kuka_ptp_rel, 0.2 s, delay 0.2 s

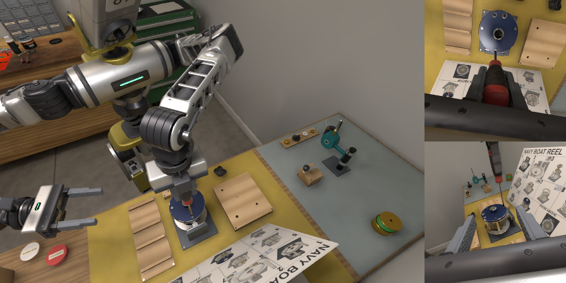R joints 92 101 -110 123 -8 38 -101, 367 -239 236, 44 88 -18, 89 -45 0, 66. L joints 114 -3 -107 62 119 -87 45, 482 -51 259, 0 0 -100, 26 97 0, 29. Torso joints 473. Base. Camera 716 -120 692, -55 37 -75, 60 80 -5

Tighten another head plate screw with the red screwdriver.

R: PTP_REL {A1 -0.02, A2 -0.03, A3 -0.16, A4 -0.03, A5 0.12, A6 -0.02, A7 -0.27}
L: PTP_REL {A1 1.91, A2 -0.34, A3 -3.47, A4 0.36, A5 3.76, A6 2.00, A7 22.94}
L: GRIP(0.0)
SET_torso({t1 0.9})
